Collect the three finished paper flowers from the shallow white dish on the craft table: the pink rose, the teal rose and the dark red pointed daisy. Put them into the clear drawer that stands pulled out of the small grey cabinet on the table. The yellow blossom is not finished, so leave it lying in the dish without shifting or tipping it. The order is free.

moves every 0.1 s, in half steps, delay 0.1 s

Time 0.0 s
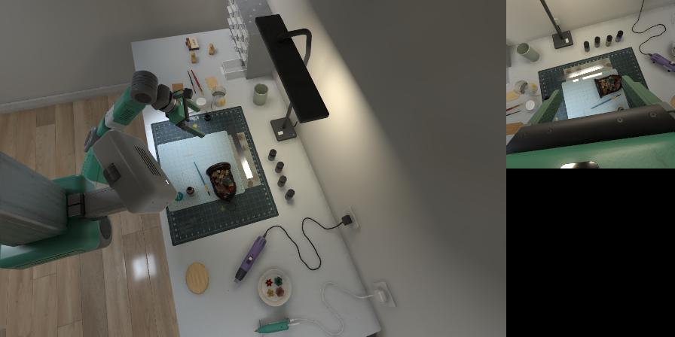C566 R468700382561579505522490403110e377719368

hold
R500494500
R500480500e500480500
R500464500e500464500
R500454500e500454500
R500458500e500458500
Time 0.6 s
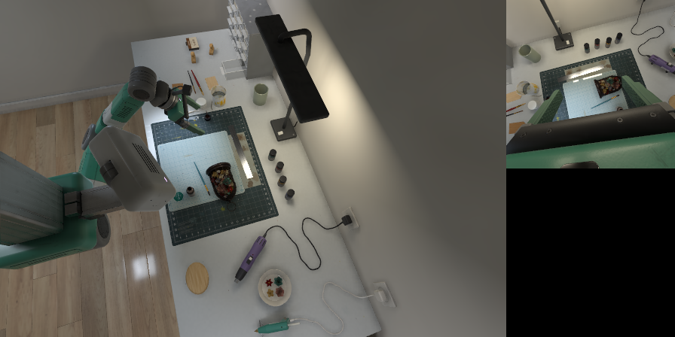C566 R468694382561579505522490403110e377713368

R500468500e498468499
hold
hold
R500500500
hold
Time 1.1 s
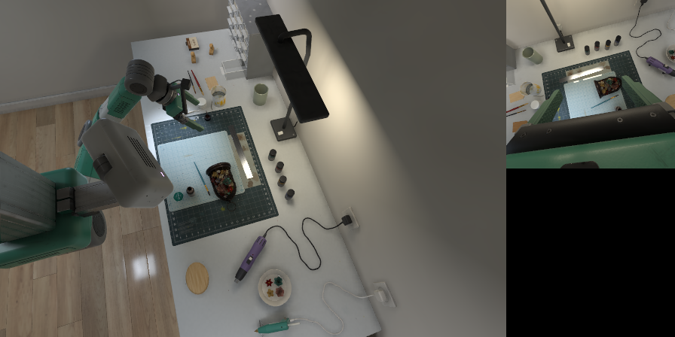C566 R468690382561579505522490403110e377709368

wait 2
B500500497
B500501492
B500501484
B500502475
B500503467
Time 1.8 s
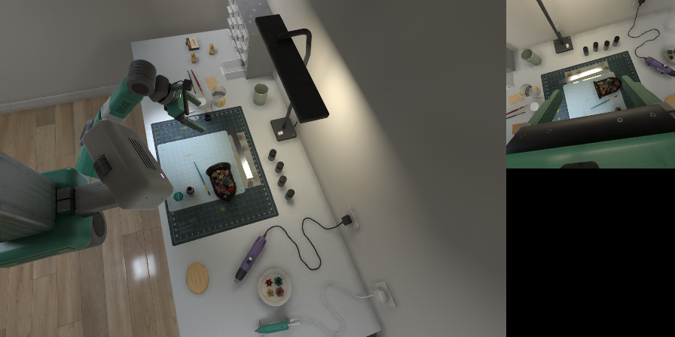C566 R471690380561579504519490402110e380709369

B500503459
B500504452
B499504446
B499505440
B499506434
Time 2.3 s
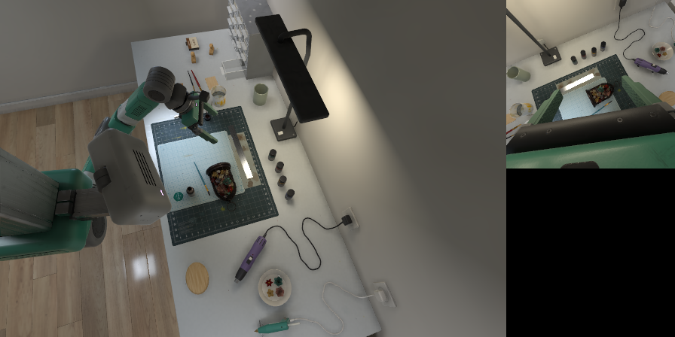C566 R485690368561579493502490401110e395708372

B499507428
B498507424
B497507421
B497507418
B497507415
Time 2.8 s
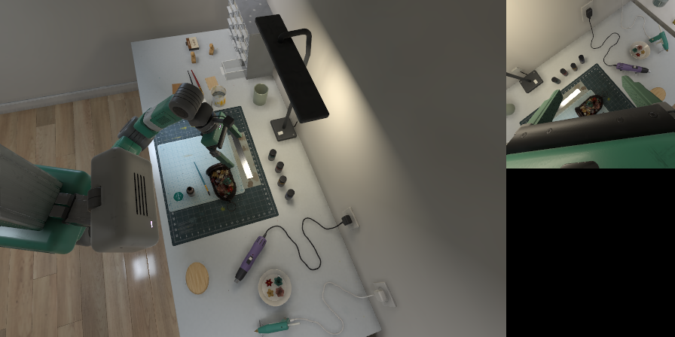C566 R503690343556579477475490404110e418708372

B496507415
B496507414
B495507413
B495506414
B495506416
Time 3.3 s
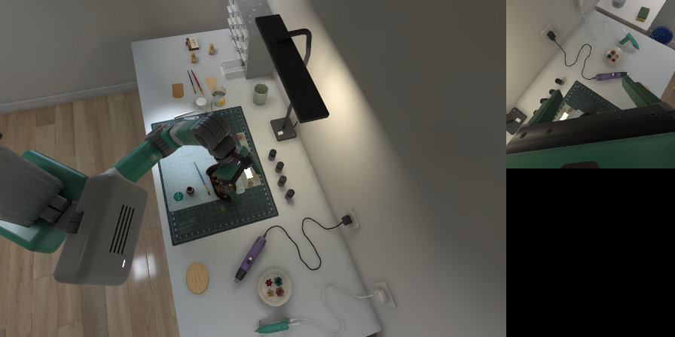C566 R513690310547579461447490416110e441708363

B494505419
B494504423
B495504426
B495504431
B495503437
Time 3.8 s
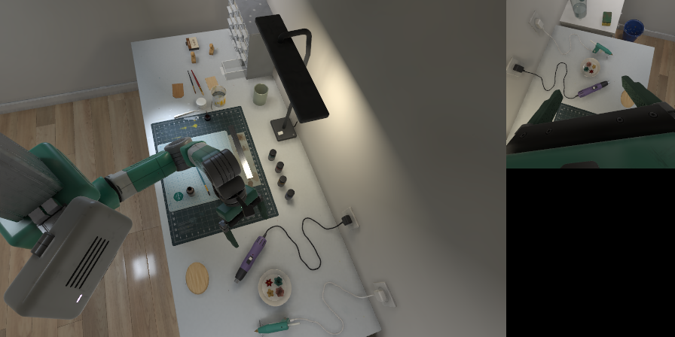C566 R512690278534579449425490435110e457708350

B495502442
B496501448
B497501455
B498501463
B498501470
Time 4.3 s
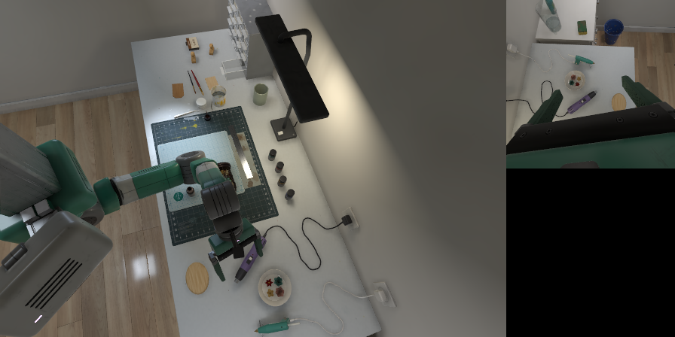C566 R506690257523579444414490450110e465708339

B498501478
B499500487
hold
hold
hold
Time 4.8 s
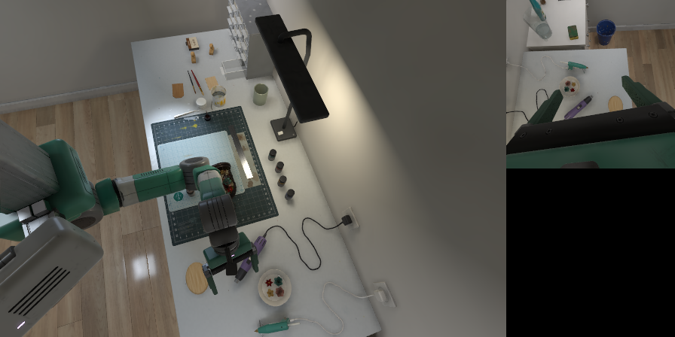C566 R503690251520579442411490455110e467709336

hold
hold
R514528499499482497460e487502523
R530558499497460496460e478514536
R543584501498444495460e475538525
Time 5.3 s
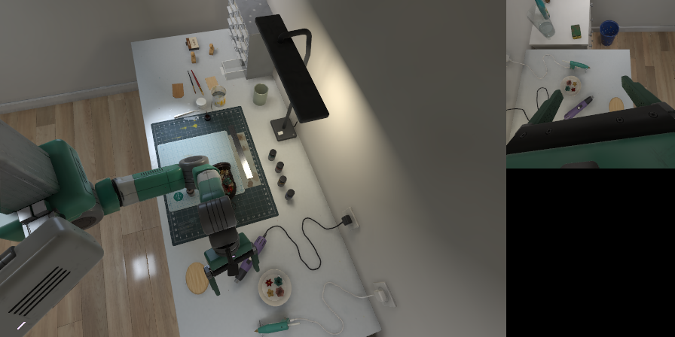C566 R506695251528579445417491445087e465709340

R550596500498436495460
R554600498499432493476
R553604499499432493500
R553600499500432491500
R553602499500430491500
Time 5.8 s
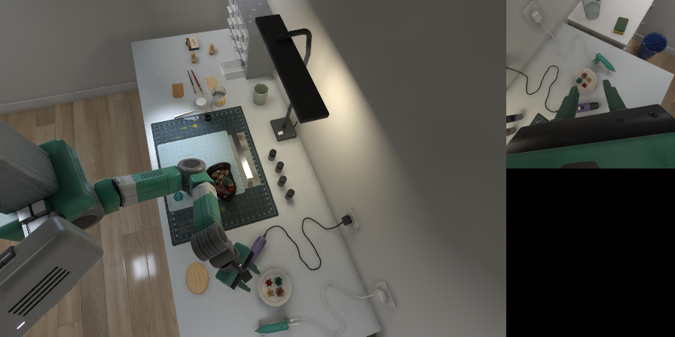C566 R519720251557576469459493409045e461722337

R553600499502430492500e512512466
R551602499504432493500e526478469
R553600499504432493500e537454461
R553600499504432493500e543450444
R553600499506432494500e544452424
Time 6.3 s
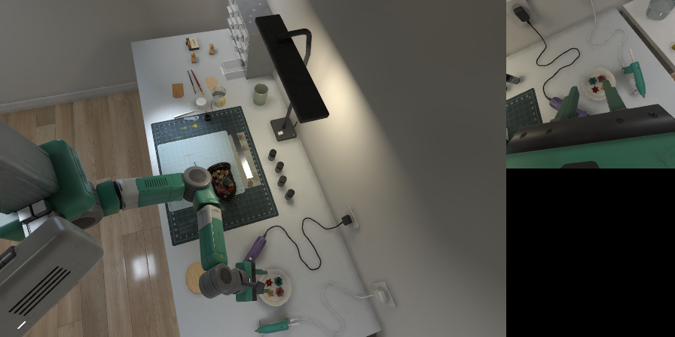C566 R532745251568573508516496401045e467718327

R553598499505434496500e542458404
R551596499505434496500e534464389
R548592499505438496500e527468378
R539572499504450497500e515478390
R528552499504462497500e505488409
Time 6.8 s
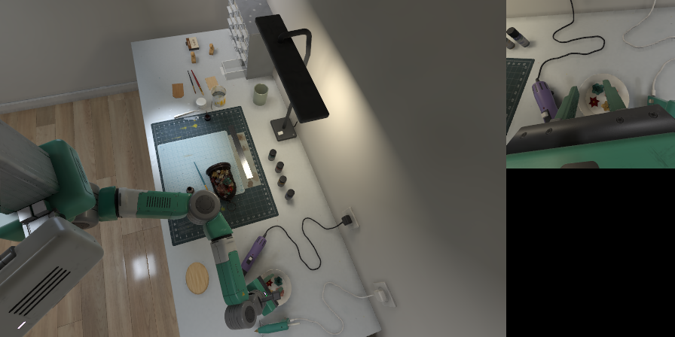C566 R544768251556570545563499423045e475710301

R516532500503476499500e500494438
R510520499501486498500e500492463
R507508499500492500500e500492479
R504506500e501492487
Re500496491
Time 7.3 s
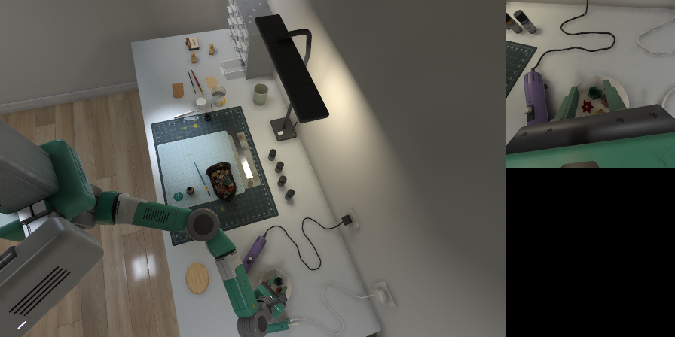C566 R547773251550569553573500432045e475708291

hold
hold
hold
R507526508496500503500
R513552514495500504500
R512564516495500504500
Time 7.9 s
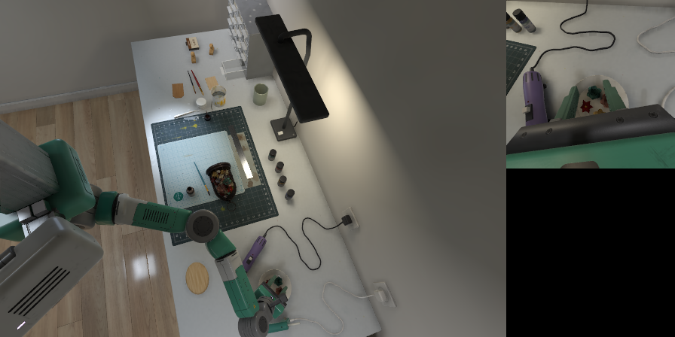C566 R548776252549570552573500432045e474710291

R507556508496500503500
R504540505
R504526502500500500493
R500514500500500500500
R500508500
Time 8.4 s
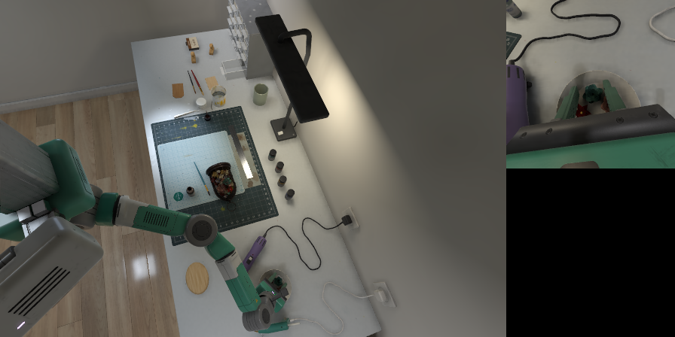C566 R549787253547572551573500432038e472715288

hold
hold
hold
R501500498500500500497
hold
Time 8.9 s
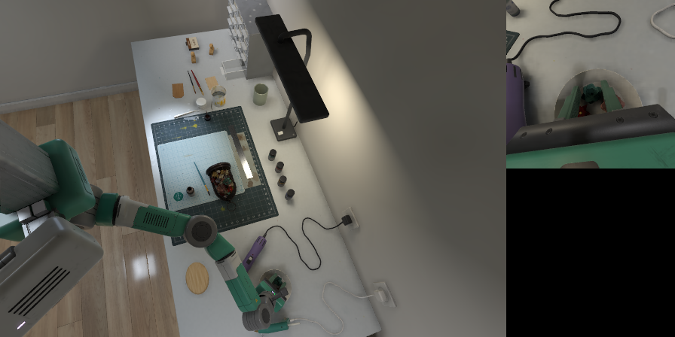C566 R549788254547572551573500432038e472715288

R498500499500500500495
R500500500500500500494
hold
R500500500
hold
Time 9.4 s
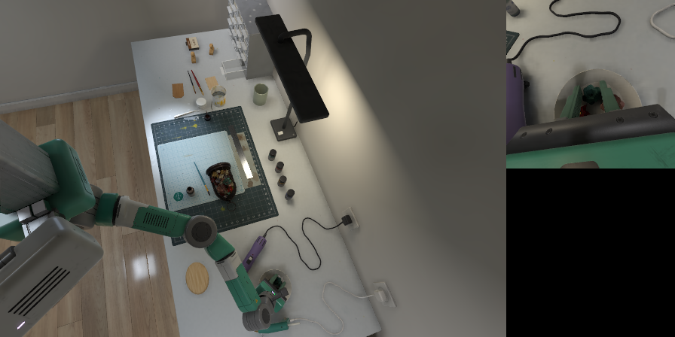C566 R549788253547572551573500432032e472715288

R499500502500500500490
hold
hold
R501500498500500500504
hold
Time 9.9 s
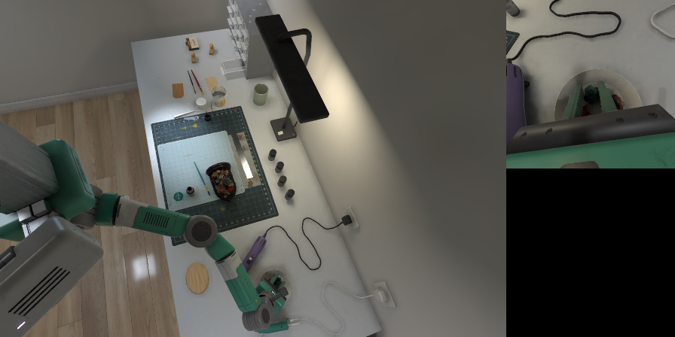C566 R549788254547572551573500432027e472715288

hold
hold
R498480499
R497460496500502500497
R494438494500510500509
